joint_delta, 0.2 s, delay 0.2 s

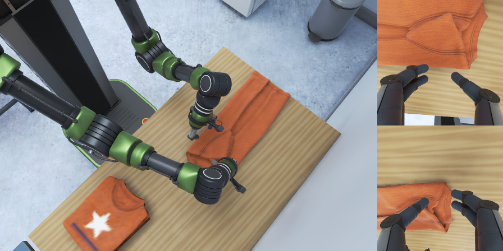R joints -16 49 53 43 -87 109, 707 50 87, 0 9 -100, 1 -100 -9, 41, tips 0 -30 145, 12 28 146, -12 28 146. L joints -3 17 109 43 -111 112, 549 128 91, 10 1 -99, 0 -100 -1, 42, tips 0 29 145, 12 -29 146, -12 -29 146. Torso joints 529. Base. Camera 748 -174 1102, -23 26 -94, 74 67 1

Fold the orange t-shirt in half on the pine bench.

R506514454515472415499t500501500i500499500m500499500 L441515463469523499497t500500500i500501501m500501501 B500500500
